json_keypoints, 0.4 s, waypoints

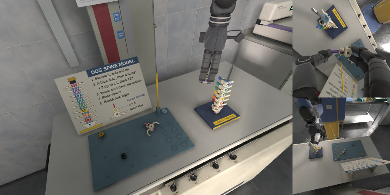R 613 -224 281, -1 4 -100, -72 69 3, 53, tips 0 -38 176, 15 38 178, -15 37 178. Base. Camera 264 183 616, 69 -27 -67, -44 -89 -9
{"arm": {"points": [613.9, -228.9, 401.4, 639.4, -249.2, 280.2, 586.9, -198.7, 282.7], "thumb": [0.0, -38.0, 176.4], "index": [15.2, 37.9, 178.0], "middle": [-15.2, 36.8, 178.2]}, "base": [0.0, 0.0, 0.000]}

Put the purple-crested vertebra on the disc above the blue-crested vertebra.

{"arm": {"points": [615.8, -293.7, 463.0, 638.9, -297.1, 341.7, 583.0, -280.9, 344.6], "thumb": [0.0, -30.5, 175.4], "index": [15.2, 31.5, 177.1], "middle": [-15.2, 30.7, 177.2]}}
